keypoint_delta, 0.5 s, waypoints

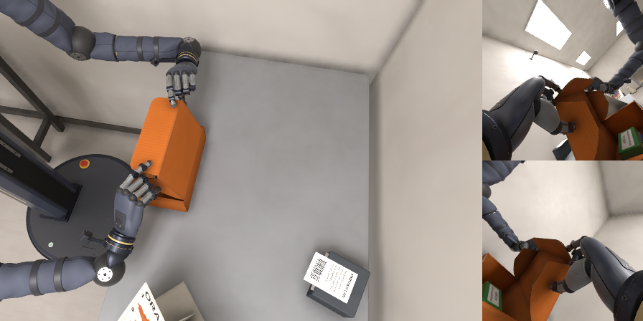R -196 741 286, 54 28 80, -10 -92 39, 47, tips 15 5 125, 14 92 125, 7 44 74, -10 40 66, -21 39 60. L -147 735 488, 9 34 -94, 13 93 35, 47, tips 15 -5 124, 15 -90 125, 6 -43 74, -10 -40 66, -21 -39 60. Base. Camera 1732, 2 91 41, 100 -2 0

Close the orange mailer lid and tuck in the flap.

R473533503503448518495519493t501519498i502478499m500500495r500500495l501501496 L469527507521486494483486498t499500501i500499500m500500499r500500499l500500500 B500500500
